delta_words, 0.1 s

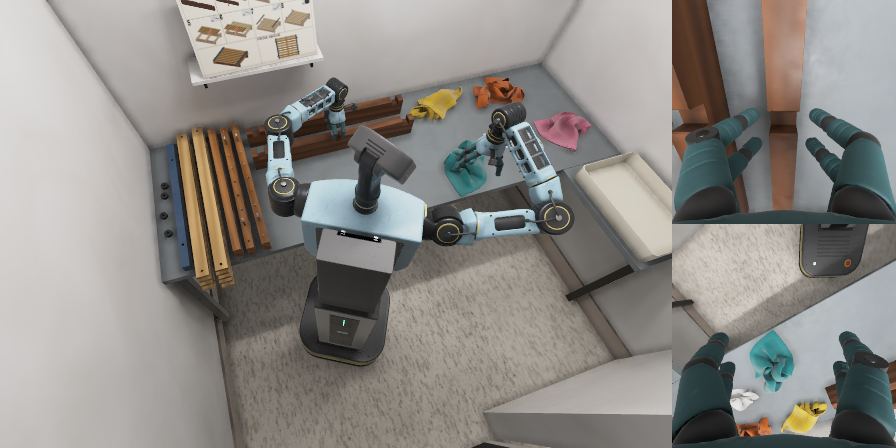R 496 930 726, 0 100 0, -98 0 20, 112, tips 19 -66 131, 19 66 131, -19 66 131, -19 -66 131. L 18 1135 1063, 0 100 0, 31 0 -95, 51, tips 19 34 131, 19 -33 131, -19 -33 131, -19 33 131. Base. Camera 1245, 2 88 47, 100 -2 0

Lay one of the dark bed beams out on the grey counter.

R right 0i500500500 L left 1 down 20 open 1t500500500i500499500m500499500r500501500 B500500500
